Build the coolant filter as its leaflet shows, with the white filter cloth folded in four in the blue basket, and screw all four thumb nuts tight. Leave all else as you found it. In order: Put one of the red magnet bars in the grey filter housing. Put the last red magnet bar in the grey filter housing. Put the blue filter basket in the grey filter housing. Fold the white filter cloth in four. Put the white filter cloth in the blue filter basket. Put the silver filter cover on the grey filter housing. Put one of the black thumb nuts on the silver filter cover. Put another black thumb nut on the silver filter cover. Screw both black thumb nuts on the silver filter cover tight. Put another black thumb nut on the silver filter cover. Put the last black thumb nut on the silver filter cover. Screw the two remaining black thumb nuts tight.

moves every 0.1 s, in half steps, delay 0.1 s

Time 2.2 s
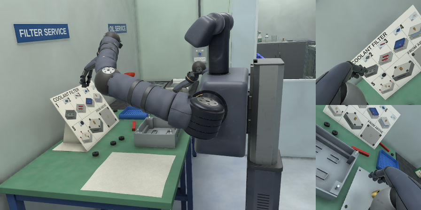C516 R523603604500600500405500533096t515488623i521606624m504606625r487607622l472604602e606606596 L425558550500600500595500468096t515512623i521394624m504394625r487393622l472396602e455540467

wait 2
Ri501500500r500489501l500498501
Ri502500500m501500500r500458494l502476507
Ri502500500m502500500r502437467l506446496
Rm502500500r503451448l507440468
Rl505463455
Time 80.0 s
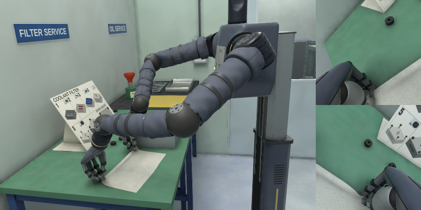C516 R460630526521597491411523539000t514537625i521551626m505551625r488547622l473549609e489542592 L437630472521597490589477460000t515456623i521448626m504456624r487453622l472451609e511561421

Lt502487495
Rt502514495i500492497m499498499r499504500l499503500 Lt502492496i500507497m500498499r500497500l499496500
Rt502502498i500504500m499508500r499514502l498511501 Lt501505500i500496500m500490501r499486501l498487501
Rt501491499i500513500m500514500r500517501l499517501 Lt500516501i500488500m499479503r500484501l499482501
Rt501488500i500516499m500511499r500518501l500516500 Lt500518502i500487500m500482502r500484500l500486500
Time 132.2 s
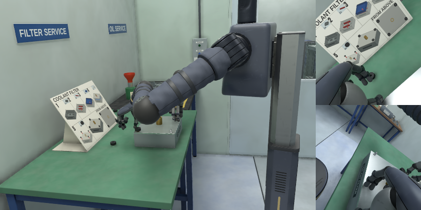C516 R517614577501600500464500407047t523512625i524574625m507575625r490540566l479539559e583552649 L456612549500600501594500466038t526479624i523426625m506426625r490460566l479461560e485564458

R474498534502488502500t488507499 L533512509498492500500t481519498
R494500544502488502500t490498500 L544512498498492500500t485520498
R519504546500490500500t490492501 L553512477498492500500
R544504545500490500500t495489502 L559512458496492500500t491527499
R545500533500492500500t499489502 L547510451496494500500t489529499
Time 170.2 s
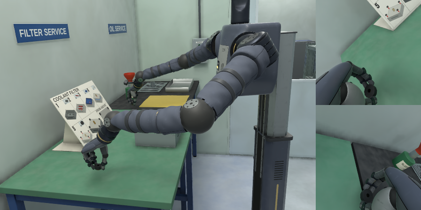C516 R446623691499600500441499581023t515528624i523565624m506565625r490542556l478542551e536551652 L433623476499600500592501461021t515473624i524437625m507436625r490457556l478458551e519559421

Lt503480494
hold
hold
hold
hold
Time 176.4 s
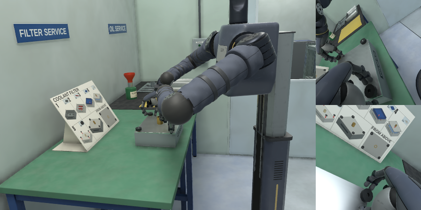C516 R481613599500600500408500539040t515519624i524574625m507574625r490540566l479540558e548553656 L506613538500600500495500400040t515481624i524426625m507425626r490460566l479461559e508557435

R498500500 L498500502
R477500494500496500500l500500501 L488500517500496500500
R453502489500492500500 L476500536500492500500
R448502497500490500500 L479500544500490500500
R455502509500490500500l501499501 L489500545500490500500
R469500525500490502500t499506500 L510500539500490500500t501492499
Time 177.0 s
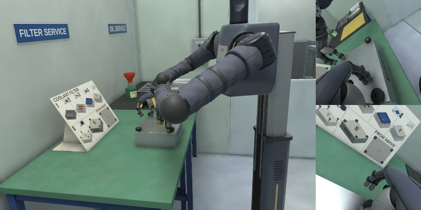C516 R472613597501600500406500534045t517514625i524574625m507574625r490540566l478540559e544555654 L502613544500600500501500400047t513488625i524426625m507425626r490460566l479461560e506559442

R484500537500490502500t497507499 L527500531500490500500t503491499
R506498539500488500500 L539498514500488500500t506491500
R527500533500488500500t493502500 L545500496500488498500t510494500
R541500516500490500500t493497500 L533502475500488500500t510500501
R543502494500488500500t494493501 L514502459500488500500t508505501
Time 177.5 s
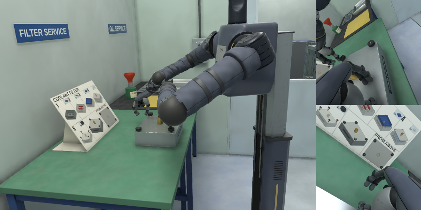C516 R471613605500600500403500525032t515527623i524574625m507574625r490540566l479539560e550548658 L508613548500600500510500400032t515472623i524426625m507425626r490460566l479461560e507563443

R533502473500488500500t498492501 L490502459500488500500t503507501
R520502462500488500500t501492501 L473502467500490500500t500508501
R500500458500490500500t504493501 L461502484500490500500t496509501
R482500460500490500500t508497501 L454502499500488500500t494508501
R466500474498490500500t510501501 L458502518500490502500t488503501
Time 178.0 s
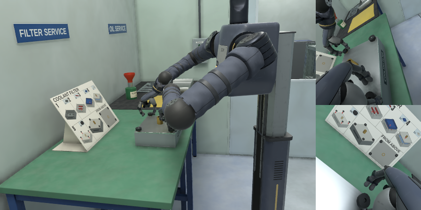C516 R477613599500600500401500516044t507515624i524574625m507574625r490540566l479539560e550549658 L506613542500600500519500402041t528481624i524426625m507425626r490460566l479461560e510562438

R457502492498490500500t509506500 L471500531502490502500t487495500
R460502514500490500500t505509500 L492500539502490500500t488487500
R475500532500490500500t501509499 L514500540500490500500t494482499
R500500540500490500500t498507499 L534498526500490500500t501482499
R518500540500490502500 L546498507502490500500t507486499e508516505
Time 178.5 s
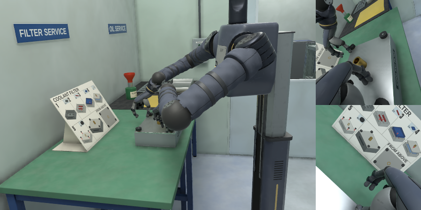C516 R468614597501600500400501506041t522519625i524574625m507574625r490540566l479539560e546551656 L501614547500600500528500404047t506487624i524426625m507425626r490460566l479461560e509565444

R536500526500490500500t493499500 L540500484500490500500t509494500
R544502506500488500500t493493501 L526502466500488500500t508502501
R540502482500488500500t495489502 L504504460500488500500t507509503
R530502463500488500500t499487502 L484504458500488500500t504514503
R511500455500488500500t502489502 L465506468498488500500t499519504
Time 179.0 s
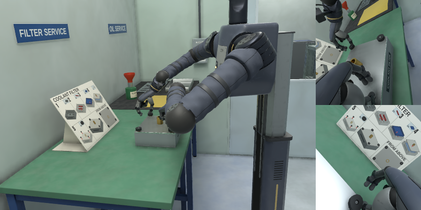C516 R475613603500600500400500497034t511526623i524574625m507574625r490540566l479539560e553543660 L508613545500600500537501407023t518464621i524426625m507425626r490460566l479461560e511567441

R493500453500488500500t506493501 L454506481498488500500t493522504
R474500461500490500500t508499501e473522487 L454506499498488500500t491523503
R460502478500490498500t508504500 L457508512498490502500t484521502
R458502500500490498500t506509500 L472508519500490502500t480517501
R464502520500490500500t501513499 L490508521500490502500t476510501
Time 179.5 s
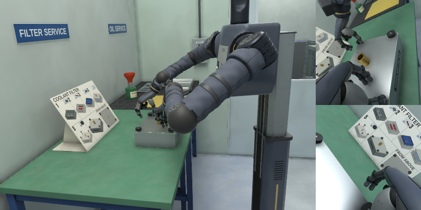C516 R473613594500600500401500486052t519508625i524575625m507574625r490540566l479539560e547548658 L502612546501600500547500412046t536486623i524426625m507425626r490460566l479461560e511568443

R480500534500490502500t496513499 L509508513498492502500t475504501
R500500540502490502500t491511499 L520508500498492502500t477498500
R519502534502488500500t489504500 L522508484500492502500t479495499
R538506522500488498500t490497501 L519506470500492502500t478494498
R552506501500490498500t492491501 L511506451500492502500t481495498
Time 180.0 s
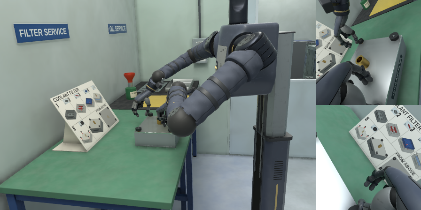C516 R470613600499600500403499478029t519530623i524575625m507574625r490540566l479539560e550543660 L505613547501600500555500417047t517487625i524426625m507425626r490460566l479461560e513572446

R560506484500490498500t496487502 L500506440500492502500t483497498
R540502478500492500500t501488502 L493502451500494502500t487497497e512488459
Rt503494501 L496500478t502497500
Rt504499500 Lt513499501
Rt503501500 Lt514499502
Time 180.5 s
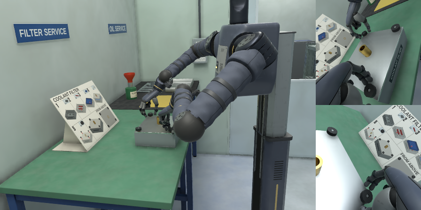C516 R480613598500600501404500471041t512518625i524575625m507574625r490540566l479539560e555538662 L506614537500600501560501420041t500482623i524426625m507425626r490460566l479461560e516572437

Lt510499501
hold
hold
R502500496 L500500498
Ri500499500
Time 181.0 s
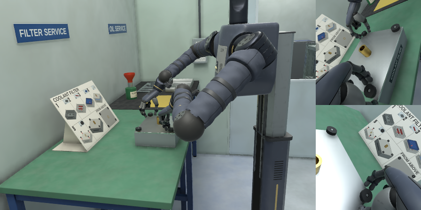C516 R480614599500600500404500471041t515519624i524575625m507574625r490540566l479539560e555538662 L506614537500600500560500420040t515481624i524426625m507425626r490460566l479461560e516572437

hold
hold
Ri499499500 L500500498
R493500491i499499500 L490500501
R481500472t501501500 L467500509
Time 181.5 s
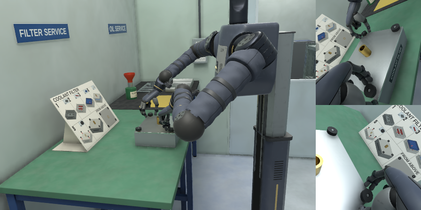C516 R480614598500600500404500471042t513517625i523574625m507574625r490540566l479539560e555539662 L506614537500600500560500420040t515481624i524426625m507425626r490460566l479461560e516571437

R468498461 L454498517
R457500468 L457498526
R455500489t501504499i501501500 L472498535
R460500516 L496500544t502492499
R474500534t498504499 L520500542t505491499
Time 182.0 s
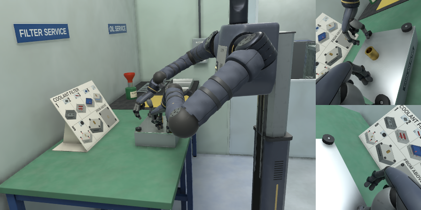C516 R472614592500600500404500471040t518519624i524574625m507574625r490540566l479539560e548547658 L497614542500600500560500420045t510486624i524426625m507425626r490460566l479461560e513570441

R493500546t495502500 L541498530t507492500
R515500546t493499500 L549500509t510498501
R535502534t493494501 L544502484
R549502511t496491501 L528502465t504506501e511498469
R556502488t499491501 L504500456t501507501
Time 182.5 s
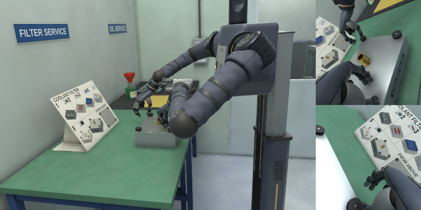C516 R475614601500600500404500471036t511523624i524575625m507574625r490540566l479539560e553540661 L506613544500600500560500420035t520475624i524426625m507425626r490460566l479461560e514573444

R546500481t502493501 L482500462t499506501
R523500488t503497501 L464500476t495506501
R506500499t503501500 L456500496t493504500
L458500518t492498499
Rt501502500 L472500535500500500500t493493499
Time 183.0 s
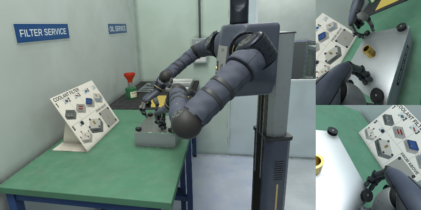C516 R481614599500600500404500471042t514518624i524575625m507574625r490540566l479539560e556538662 L500614539500600500560500420050t519490625i524426625m507425626r490460566l479461560e514570439

L493498546t496488499
L518498542t501487499
L537498528t505490500
R502500500t500501500 L548498507t509495501
L542500484t509502502
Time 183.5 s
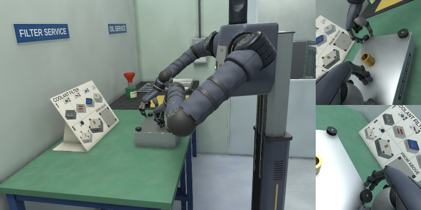C516 R480614599500600500404500471040t515519625i524575625m507574625r490540566l479539560e555538662 L502613547500600500560500420032t509473623i524426625m507425626r490460566l479461560e512572446

L526504466t507507502
L504504456t503511502e510490459
L484504460t499513502e504482460
L465502472t494514501
L455502491t490512501
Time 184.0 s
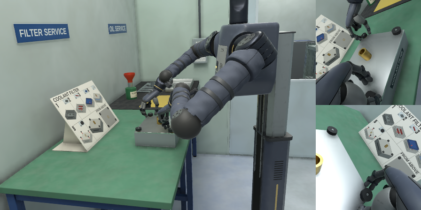C516 R481614599500600500404500471040t515520625i524575625m507574625r490540566l479539560e556538662 L505613541500600500560500420036t527477624i524426625m507425626r490460566l479461560e515571440

L453502509t486508500
L461502524t483500500
L482500536t483489500
L500498536t482480500
L515498530t483472499
